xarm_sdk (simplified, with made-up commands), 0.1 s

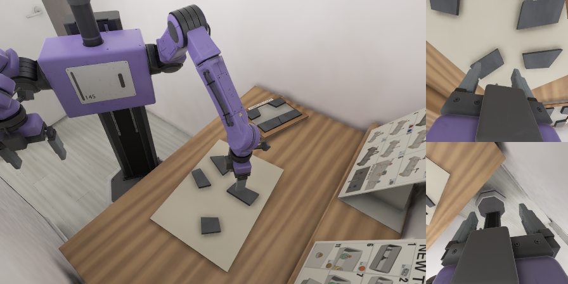R 446 -155 1073, 0 0 -100, 0 -100 0, 94. L 518 376 863, -1 0 -100, -99 11 1, 70. Base. Camera 953 143 1564, -65 21 -73, 30 95 2
right.set_servo_cartesian([446.1, -155.1, 1073.4, 179.8, 0.2, 0.1])
right.set_gripper_position(850)
left.set_servo_cartesian([518.4, 376.1, 863.4, 179.5, 0.2, -96.1])
left.set_gripper_position(631)
base.move(0.0, 0.0, 0.0)

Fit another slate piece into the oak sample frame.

right.set_servo_cartesian([446.1, -155.0, 1073.5, 179.8, 0.2, 0.1])
left.set_servo_cartesian([571.5, 321.4, 861.3, 179.8, -0.2, -100.1])
base.move(0.1, 0.0, 0.0)
